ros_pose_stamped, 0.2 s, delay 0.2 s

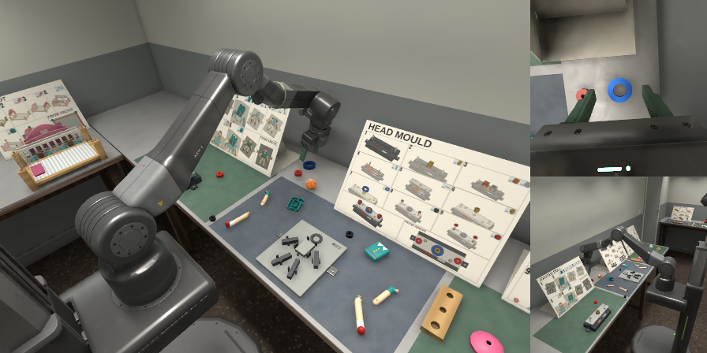R 762 78 66, 1 34 -94, 100 -1 1, 72. Base. Camera 35 -532 687, 50 62 -60, 72 -69 -11
pose: {position: {x: 0.7621, y: 0.0779, z: 0.0658}, orientation: {x: -0.698, y: -0.695, z: -0.123, w: 0.118}}
gripper: {position: 0.0720}
base: {forward: 0.0000, left: 0.0000, turn_left: 0.000}

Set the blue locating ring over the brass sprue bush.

pose: {position: {x: 0.7636, y: 0.0768, z: 0.0237}, orientation: {x: -0.698, y: -0.694, z: -0.124, w: 0.124}}
